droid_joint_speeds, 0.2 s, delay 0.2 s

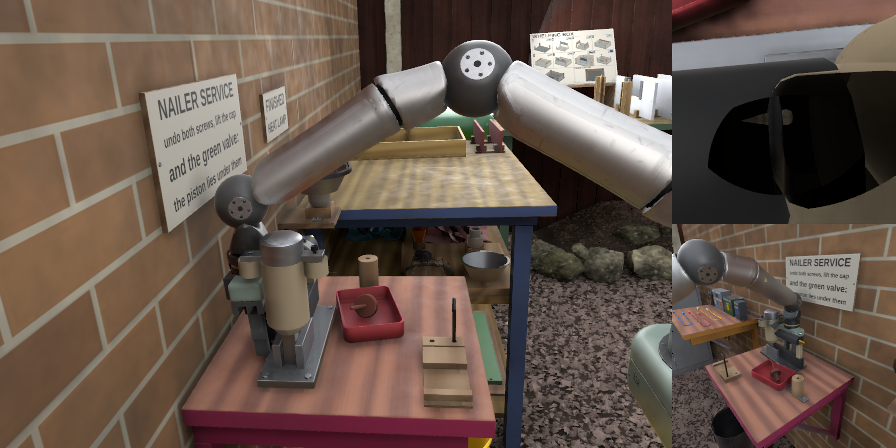R joints 26 56 36 73 -33 64 13, 662 -70 13, -5 0 -100, 0 100 0, 34. Torso joints 383. Camera 429 643 441, 15 -94 -32, -99 -13 -6

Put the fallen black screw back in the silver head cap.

[0.00, 0.00, 0.00, 0.00, 0.00, 0.00, 0.00, 0.74, 0.000]
